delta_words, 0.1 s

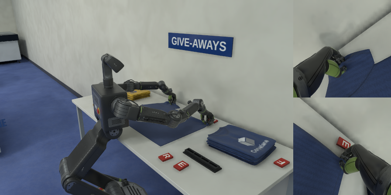R 416 815 1645, 0 100 0, 82 0 57, 0, tips 16 48 117, 21 60 123, 4 61 122, -12 65 122, -28 67 109. L 208 813 2079, 0 100 -1, -82 0 -57, 13, tips 16 -36 122, 21 -64 124, 4 -66 124, -12 -68 122, -28 -70 110. Base. Camera 828, -1 34 94, 100 3 0

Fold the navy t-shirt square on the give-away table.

R left 1 near 1 tipaway 0t502508497i500488497m500498500r500495500l500495500 L left 2 down 1 near 2 tipaway 0 open 11t499509502i501497501m499499501r500501500l500500500 B500500500
